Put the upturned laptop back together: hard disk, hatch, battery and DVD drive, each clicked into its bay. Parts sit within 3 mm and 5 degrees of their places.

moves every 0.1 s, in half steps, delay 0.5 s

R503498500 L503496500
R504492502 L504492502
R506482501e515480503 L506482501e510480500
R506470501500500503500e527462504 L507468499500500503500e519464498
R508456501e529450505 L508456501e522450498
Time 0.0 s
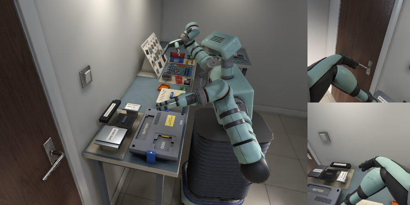C534 R528608532480567429407511536081t513490603i518589604m503590605e568616616 L515609409425549545559517579081t513510603i518411604m503411605e589640358

R508450501e527444501 L508450501e522438498
R504446502e522444498 L506444501e518434501
R501450502e516452497 L501450502e513442500
R498458501e512458498 L498460501e511450501
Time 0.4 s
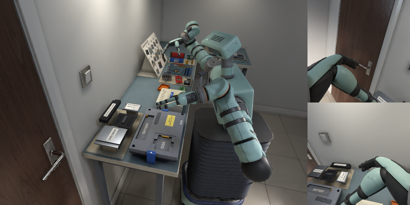C534 R528605531480567429407511536081t513490603i518589604m503590605e570612617 L515606409425548545559518579081t513510603i518411604m503411605e591636358

R498460501e513456500 L498460501e513450500
R501456502e514452499 L503454500e514446499
R506454501e514452499 L506454501e514446499
R503454500e512452498 L504454502e513444500
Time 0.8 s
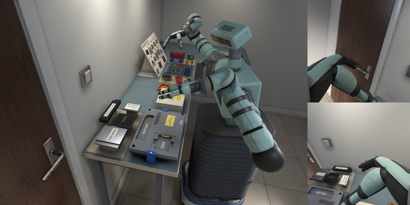C534 R529594532480567429407510536081t513490603i518589604m503590605e576600617 L517594409425548545559518579081t513510603i518411604m503411605e595622357

R500458500e512454498 L501456502e513444500
R498458501e512456498 L498456501e511446501
R500462503e509462498 L500462500e508456501
R501464502e506462498 L500464500e507458499
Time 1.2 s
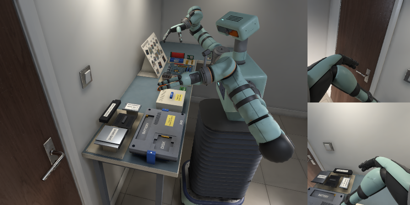C534 R529584532480567429407510536081t513490603i518589604m503590605e579589616 L516585409425548545559518579081t513510603i518411604m503411605e598610357

R500460500500500500500e507458499 L501460502e507452499
R501458502e509454498 L501458502e508448501
R501464502e511456501 L503464500e507454499
R501476502e508466501 L503476500500500497500e504466499
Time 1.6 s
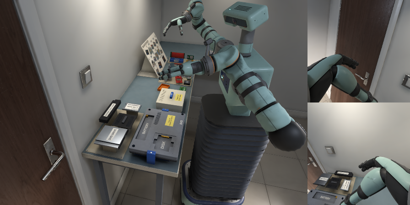C534 R528575532480567429407510536081t513490603i518589604m503590605e581580616 L516576409425548545559518579081t513510603i518411604m503411605e601599357

Re506484501 L501488502
R500498500499500498500 L498496501500500500500
hold
hold
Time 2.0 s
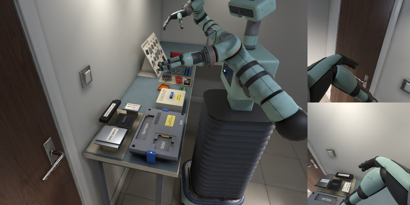C534 R528567531480567429407511536081t513490603i518589604m503590605e583570616 L516568409425548545559518579081t513510603i518411604m503411605e602588357

hold
R504494502501500502500
B501504500
R504496502 B502513501
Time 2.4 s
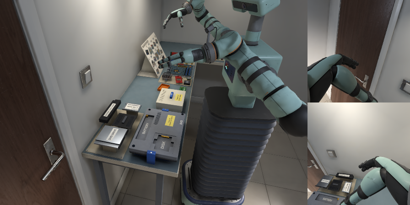C534 R528567531481567428407512536081t513490603i518589604m503590605e584568616 L515567409426549545559517579081t513510603i518411604m503411605e602587357

R502496496 B504525502
B506536503
B507546504
B508553505
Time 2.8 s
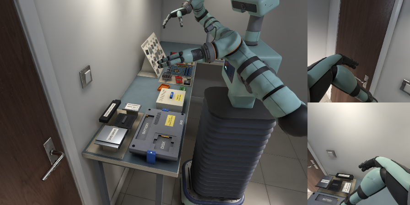C534 R528566532480567428407511536081t513490603i518589604m503590605e583568615 L515567409425549545559517579081t513510603i518411604m503411605e602587357

B509559505
B510562506
B510563506
B510560505
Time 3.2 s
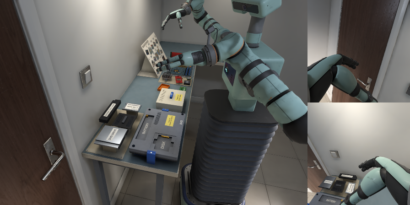C534 R524566517481567428407511535081t513490603i518589604m503590605e578568600 L513567394425549545558518579081t513510603i518411604m503411605e600588342

B509556505
B508551504
B507543504
B505533503
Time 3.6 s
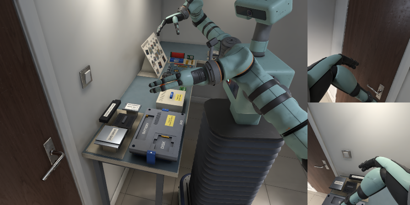C534 R517566487482567428406511533081t513490603i518589604m503590605e571568573 L508567364424549543557517580081t513510603i518411604m503411605e597586315

B503521502
B502510501
hold
hold
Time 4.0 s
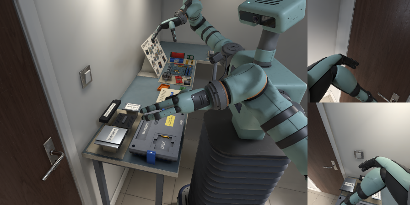C534 R512566462483568428406511532081t513490603i518589604m503590605e565568550 L505567339424549543556517581081t513510603i518411604m503411605e594586292

hold
hold
hold
hold
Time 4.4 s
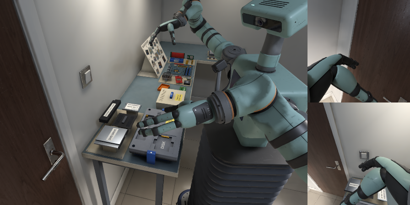C534 R511566457483567428406511532081t513490603i518589604m503590605e564568544 L504567334424549542556517581081t513510603i518411604m503411605e593585286

hold
hold
hold
hold
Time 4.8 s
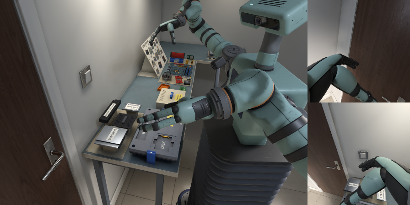C534 R511566457484567428406511532081t513490603i518589604m503590605e563568544 L504567335424549542556517581081t513510603i518411604m503411605e593587286

L500502500499502498500
L495520494497504493500
L488546492493510482500e493524498
L479572494491520473500e484538500
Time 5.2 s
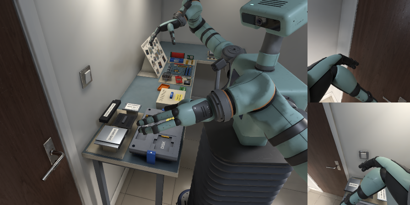C534 R511566457483567428406511532081t513490603i518589604m503590605e563568544 L504567335424549542556517581081t513510603i518411604m503411605e593587286

Re500500500 L473598501490532465500e482548499
L472620513487542462500e476558502
L475636530488554463500e469566507
L482648551491566466500e462572513
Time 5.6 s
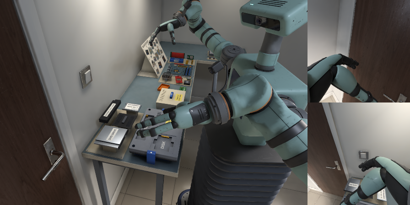C534 R511566457483567428406511532081t513490603i518589604m503590605e563568544 L502573334429555544560516578081t513510603i518411604m503411605e593589286

L489652573493576472500e458576518
L497648592498582481500e447572527
L508638609501584489500e448570531
L519626619505584496500e443564538
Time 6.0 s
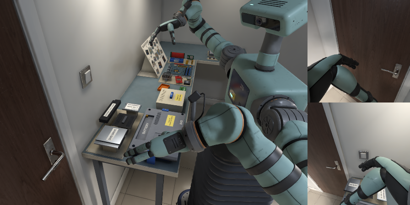C534 R511566457483567428406511532081t513490603i518589604m503590605e563568544 L497600337463575555584502554081t513510603i518411604m503411605e587602287

L526610618508578504500e447554540
L532594610509568508500e450544540
L535576598510558510500e456536538
L534560580510548510500e462528533
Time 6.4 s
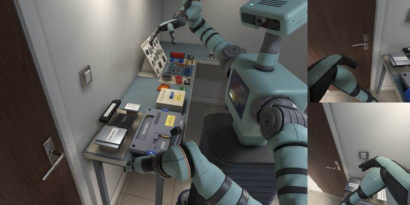C534 R511566457483567428406511532081t513490603i518589604m503590605e563568544 L498634357512579560599488497081t513510603i518411604m503411605e577618292

L526542558508534509500e472518525
L518522535505520506500e483510517
L510506515
hold
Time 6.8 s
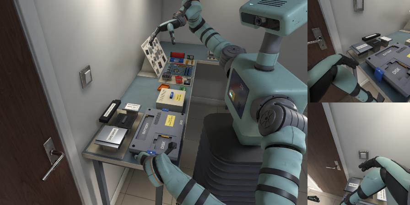C534 R511566457483567428406511532081t513490603i518589604m503590605e564568544 L505655380539577551584494446081t513510603i518411604m503411605e566628301

L502498499
hold
hold
hold
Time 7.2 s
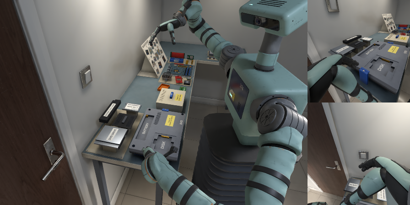C534 R511566457483567428406511532081t513490603i518589604m503590605e564568544 L509662389544576547573500432081t513510603i518411604m503411605e562631305

L503496500
L504494499
hold
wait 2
R504498499
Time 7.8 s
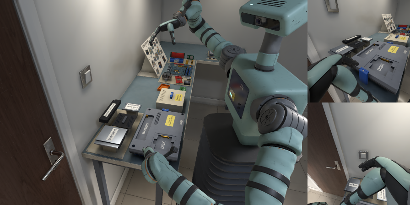C534 R511566457483567428406511532081t513490603i518589604m503590605e564568544 L509662389544576547573500432081t513510603i518411604m503411605e562631305

R506498495497498497500
R508500488491496492500
R513500482484492487500e499502498
R520498477481490482500e501502502
R525496470474488477500e496508501
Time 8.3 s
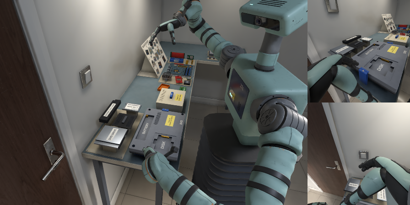C534 R511566457483567428406511532081t513490603i518589604m503590605e564568544 L509662389544576547574500432081t513510603i518411604m503411605e562631305

R528492465467486472500e493512501
R531484462462486466500e493512501
R535476461456484458500e494514502
R535464461450486453500e494514502
